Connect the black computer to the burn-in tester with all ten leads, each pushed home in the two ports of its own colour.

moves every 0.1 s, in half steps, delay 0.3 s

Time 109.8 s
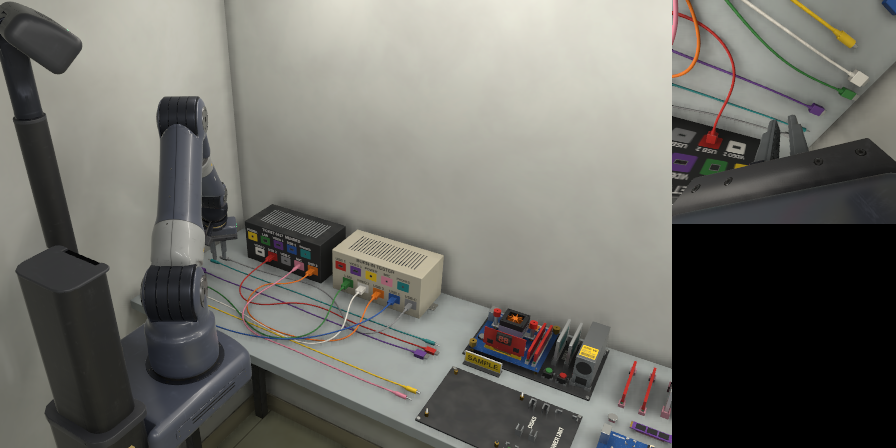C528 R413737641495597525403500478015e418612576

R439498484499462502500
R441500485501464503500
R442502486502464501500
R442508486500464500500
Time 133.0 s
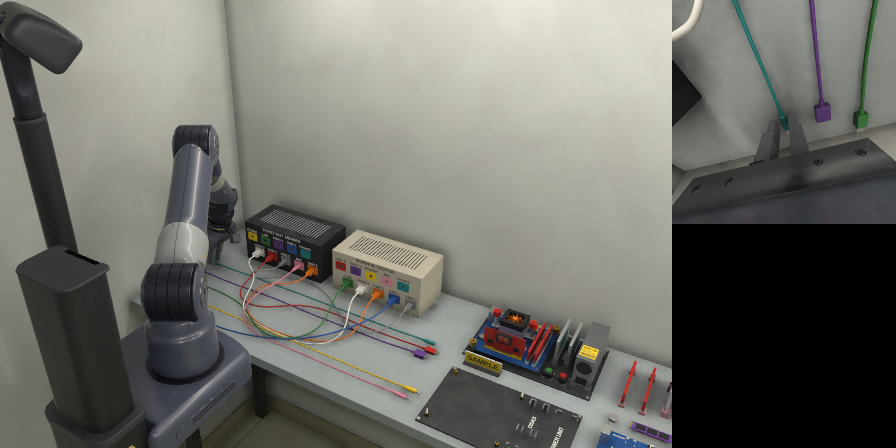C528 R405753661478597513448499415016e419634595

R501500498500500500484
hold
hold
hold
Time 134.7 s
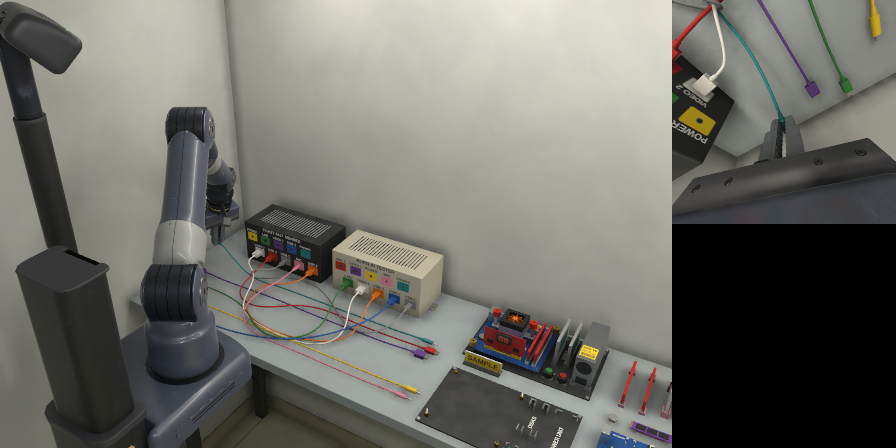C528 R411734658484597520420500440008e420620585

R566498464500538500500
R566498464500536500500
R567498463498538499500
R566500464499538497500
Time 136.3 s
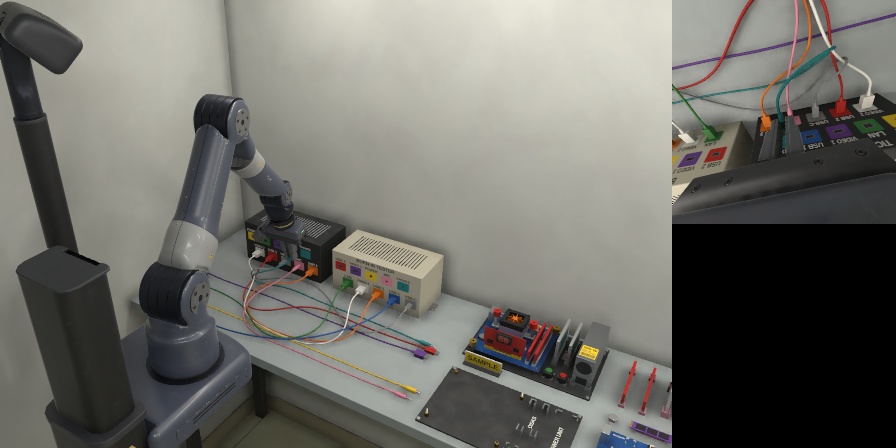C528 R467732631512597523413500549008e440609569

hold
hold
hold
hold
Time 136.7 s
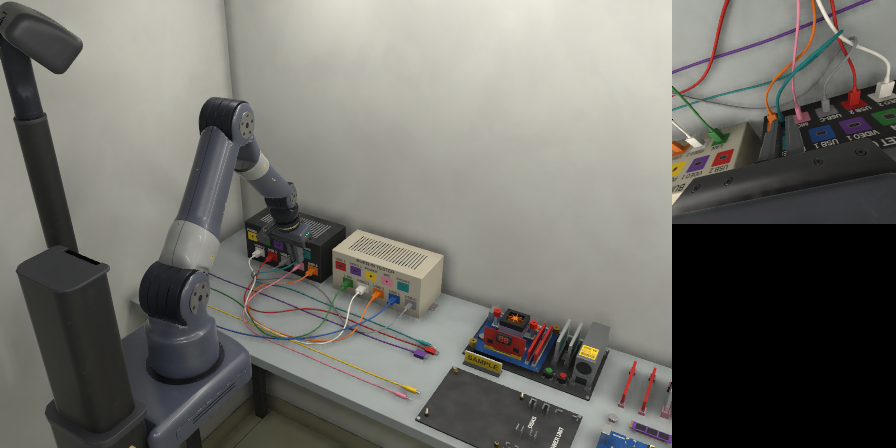C528 R471735632514597521416500555008e442611571

hold
R498498499
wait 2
R499500497
hold
R501498498
R503498502502500501500
R507498504
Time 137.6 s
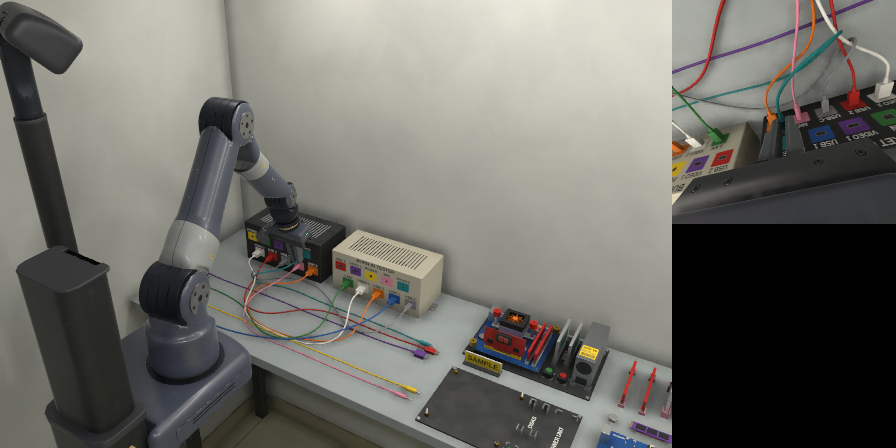C528 R470735632514597521416500555008e442611571

R507498504
R506498506
R506498509
R508498510
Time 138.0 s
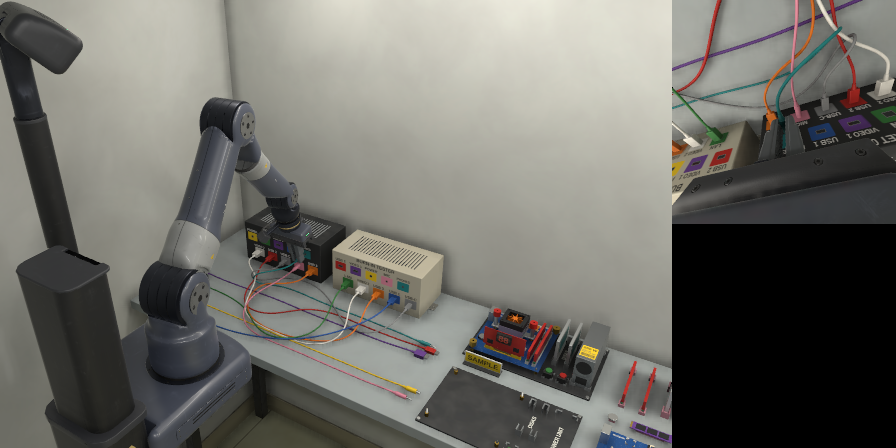C528 R471735633514597522416500555008e443612571

R510498514
R510500514
R510500514
R512500515
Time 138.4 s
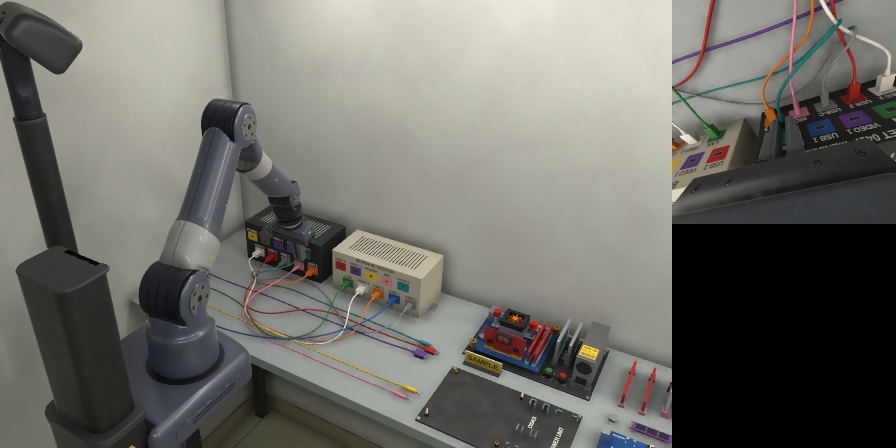C528 R473734635514597521416500555008e443613572

R514500519
R512500518
R512500515504500498500
R508500513
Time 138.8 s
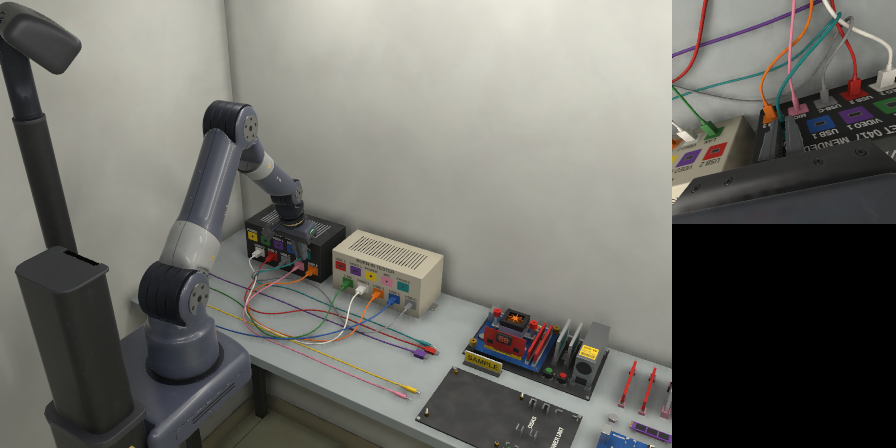C528 R473734636513597520416500554008e444614573

R504500505
R500500500
R498500496
R497498493
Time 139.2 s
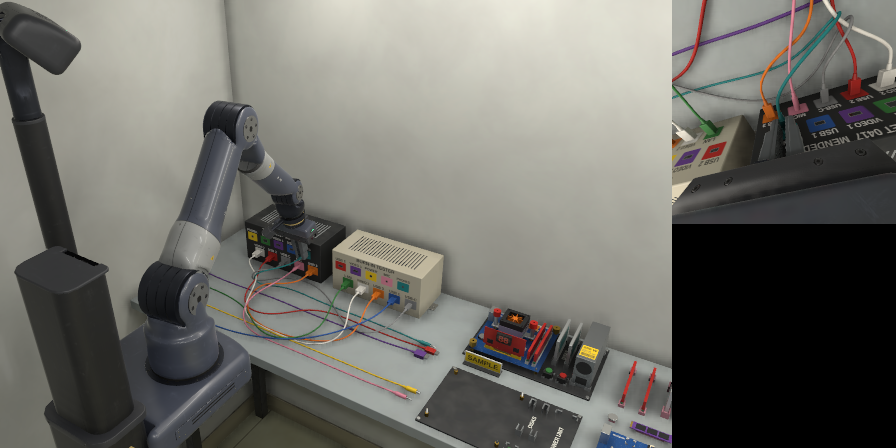C528 R473734636513597520416500554008e444614573

hold
hold
R497498493500500500510
hold
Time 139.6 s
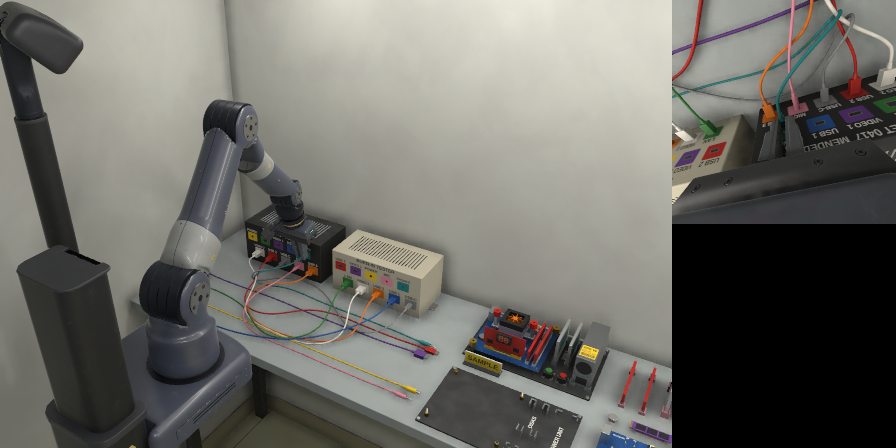C528 R473735636514597522416500554008e444613573

hold
hold
R498492496
R495478492
R483464486500492500500
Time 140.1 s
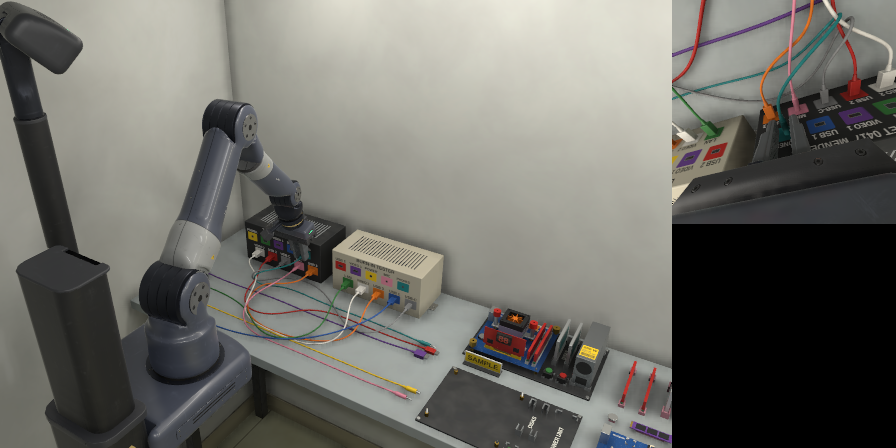C528 R473734636514597522416500554018e443613572

R465456480500476500500
R442466476500464500500
R418482475500462500500
R405494474500462500505
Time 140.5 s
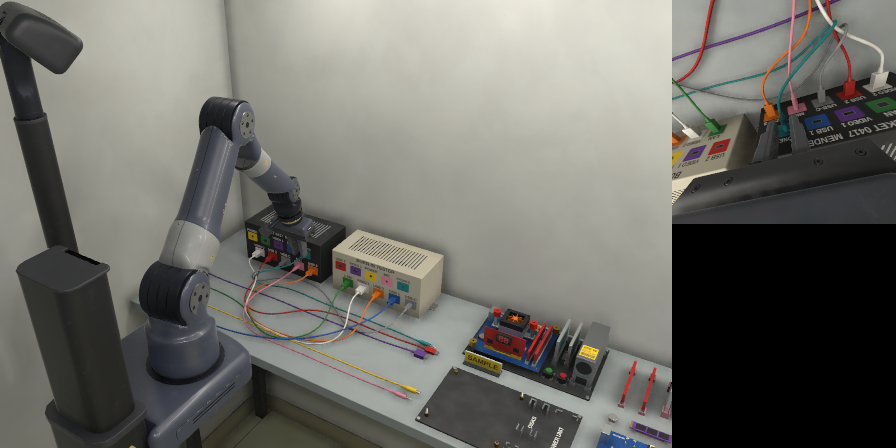C528 R471730634513597522415500552018e442610569

R400498473500462500500
R398500474500462500500
R400500473499464502500
R402498474499464502500
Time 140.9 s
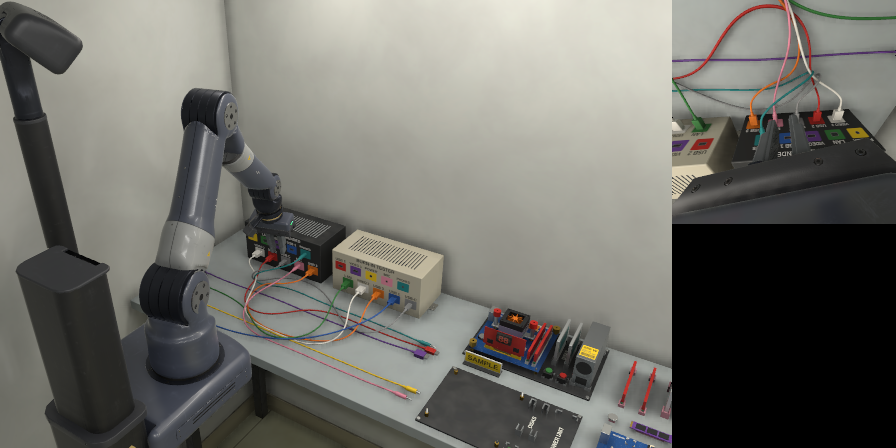C528 R452726628506597525403500523022e432602562

R402498474501462503500
R399500475502462501500
R402500474500462500500
R400498473499462502500
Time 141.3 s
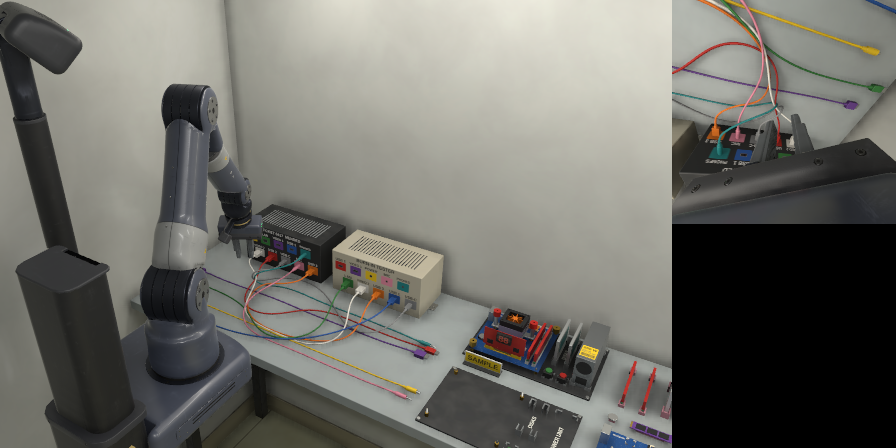C528 R433726623500597526400500499023e425600559

R399498475499462502500
R401500476500464500500
R401502476502464501500
R404514478501462503500
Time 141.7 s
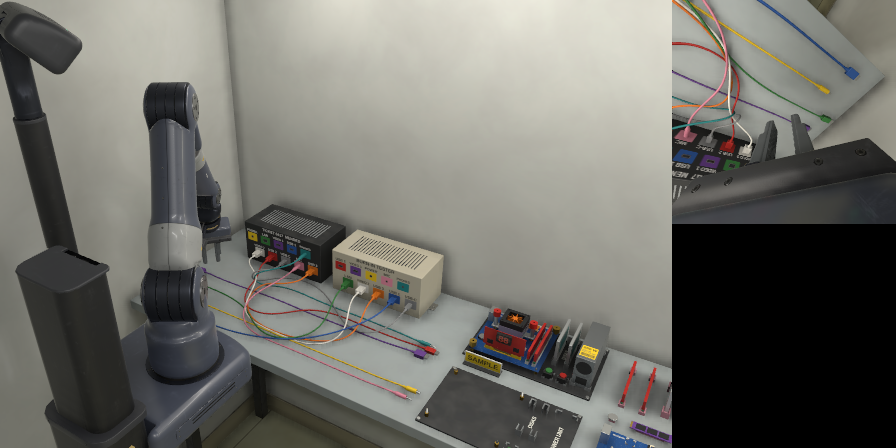C528 R408726617492597524406500467023e415598556

R412530481499462502500
R427546488499462502500
R452554497499462502500
R476552501500462500500
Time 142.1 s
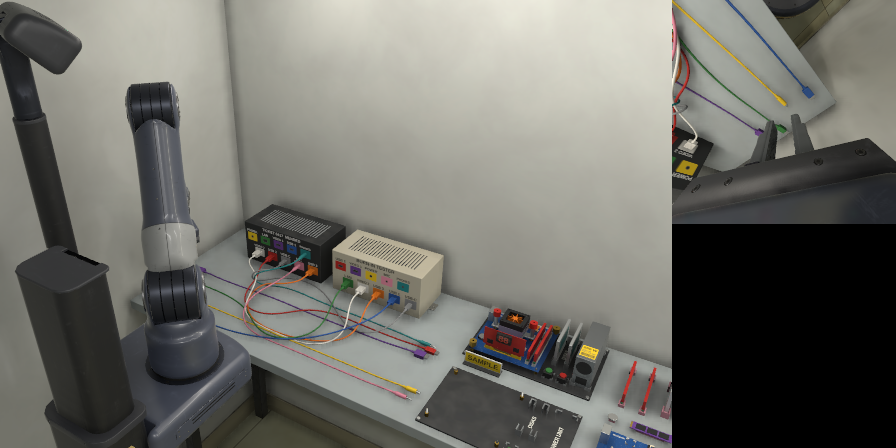C528 R389727612486597522417501445023e409599556

R489544502502462501500
R496528502501472503500
hold
R501500498500496500500
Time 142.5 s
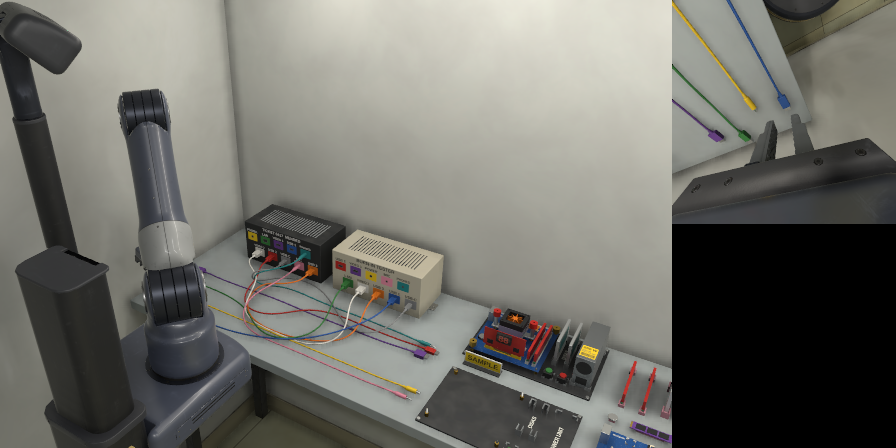C528 R377738611481597516436500423023e402605566

hold
hold
R501524498500502500500
R499546497500504500500
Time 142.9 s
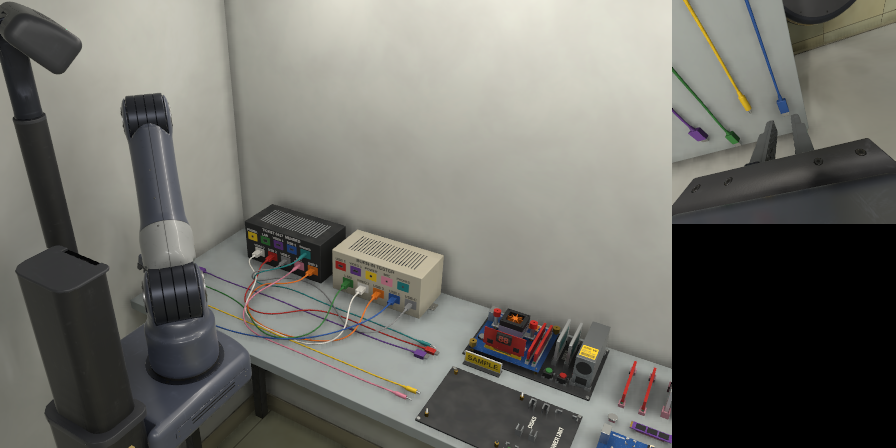C528 R377742611478597514447500415023e401608570

R499544497
R501530498
R501522498
R501518498
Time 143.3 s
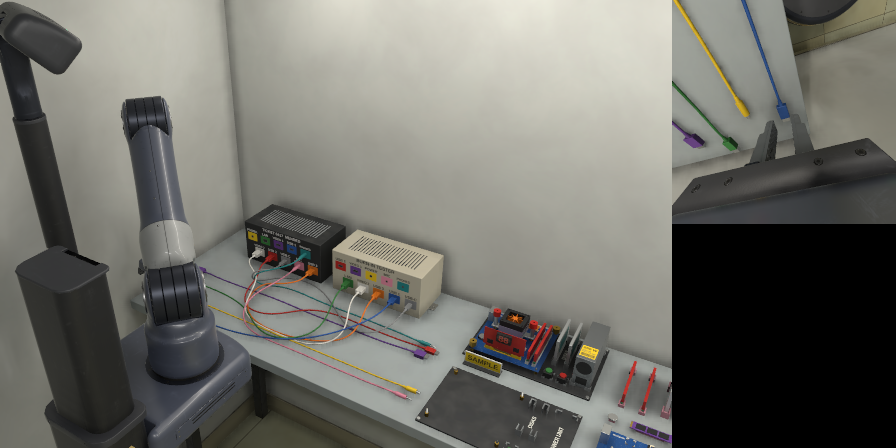C528 R377748611479597514445500416023e399613575

R501514498
R501512498
hold
R501502498
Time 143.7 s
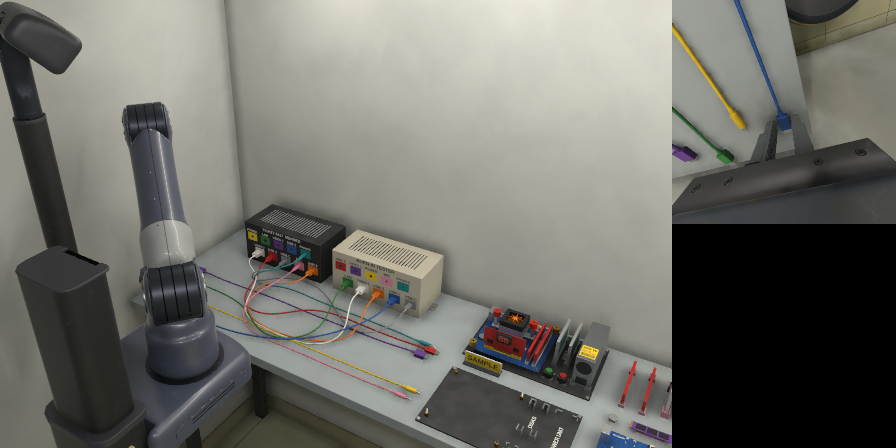C528 R377753611478597514445500416023e398616578

R501502498500500500477
hold
hold
hold
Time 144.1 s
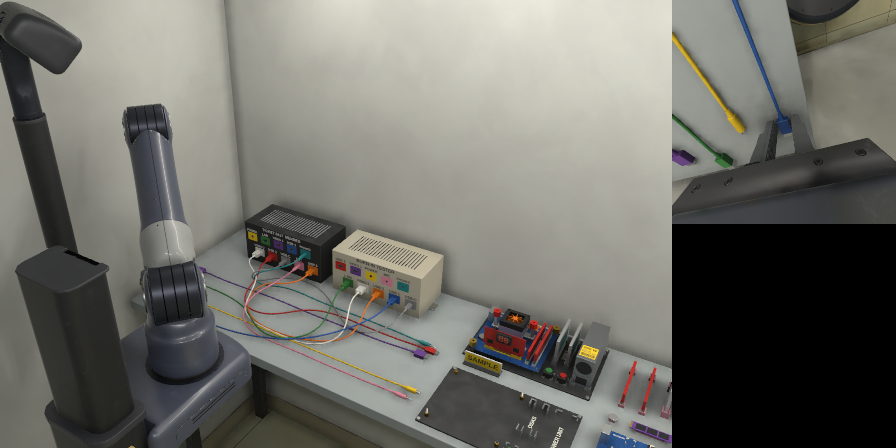C528 R377754611479597514445500416023e398617579

hold
hold
R501488498
R501472498500504500500
R501452498502516501500
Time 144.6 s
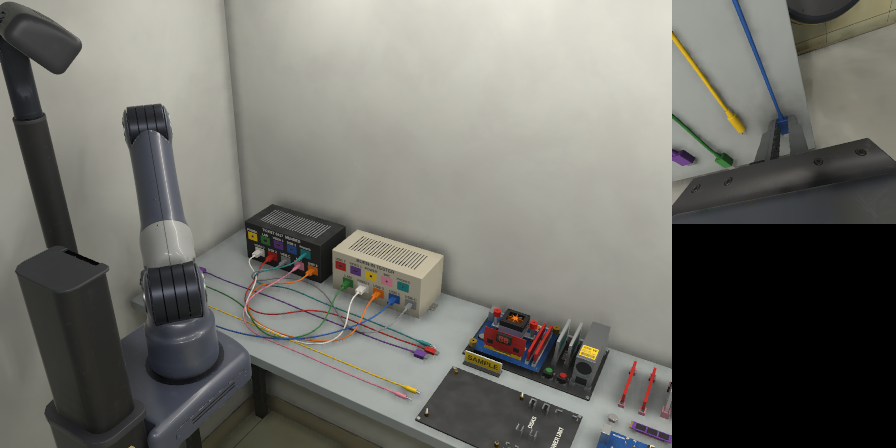C528 R377754611479597514445500416015e398617579

R506436499500530500500
R518426502500536500500
R535426509500538500500
R557440516500538500500
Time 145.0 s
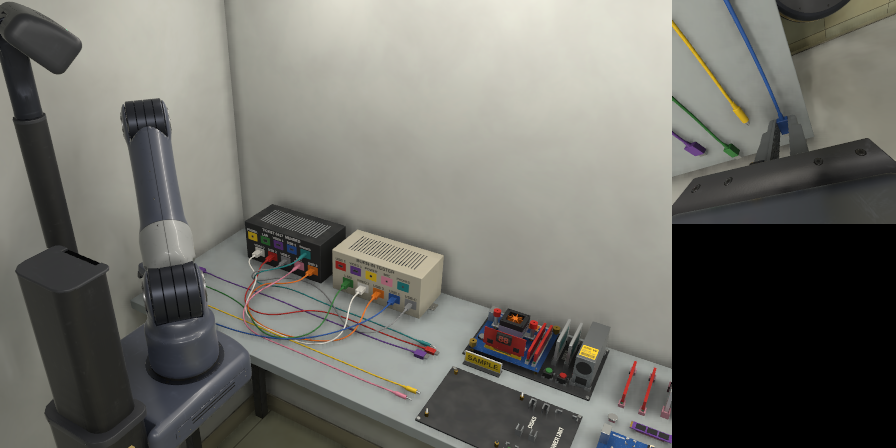C528 R377745611480597517436500423015e400610571

R575462520500538500500
R585484524500538500500
R589494525500538500500
R589498525500538500500
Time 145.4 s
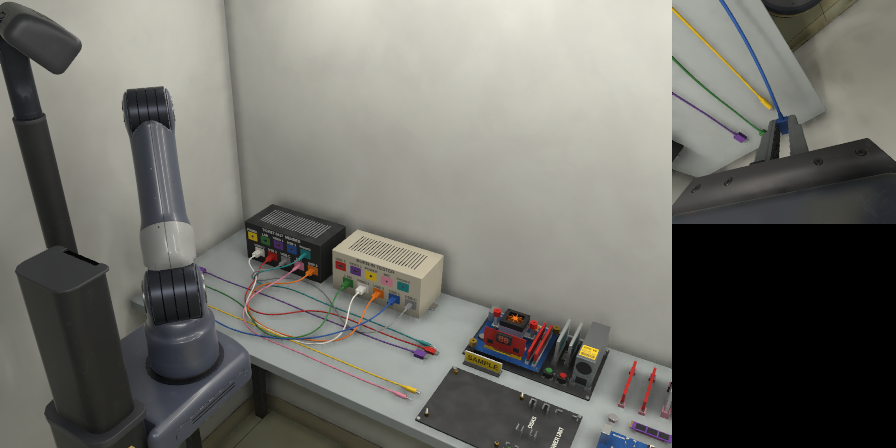C528 R388732615485596522417500444015e407602562

R587500524501536498500
R589500525499536497500
R589500525498538499500
R589498525500538500500
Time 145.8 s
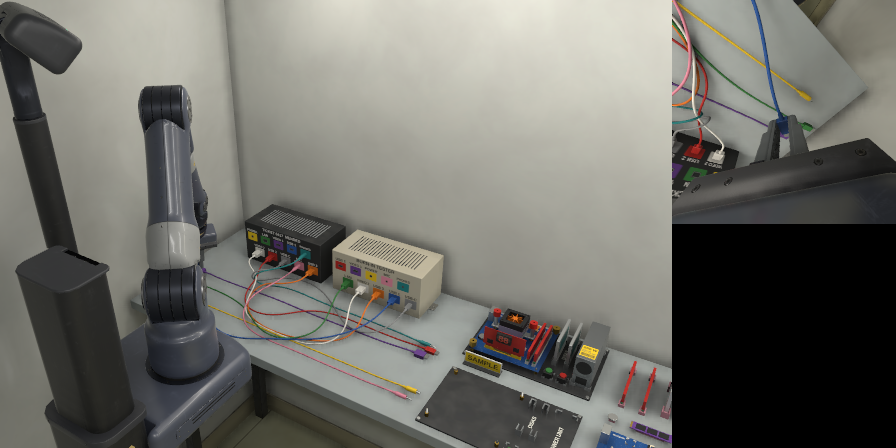C528 R405731620491596525406499467015e414602563

R587498524501536498500
R587498524501538498500
R587500524500538500500
R587500524500536500500
